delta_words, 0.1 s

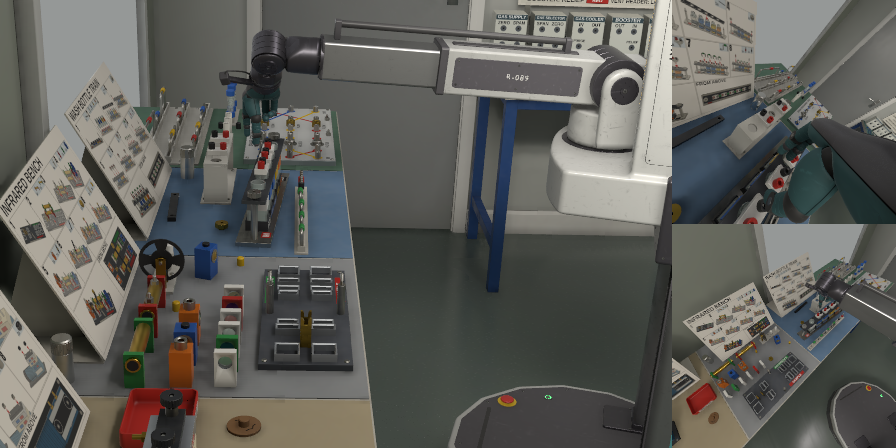R -152 669 2103, 1 100 -1, -21 1 98, 50, tips 15 16 122, 24 80 123, 6 80 123, -9 31 78, -18 32 69. Base. Camera 849, 1 38 92, 100 -3 0

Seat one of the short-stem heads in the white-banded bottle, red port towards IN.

R left 18 away 40 ccw 16 tipleft 1 open 1t500500500i500500500m500500500r500500500l501500502 B500500500
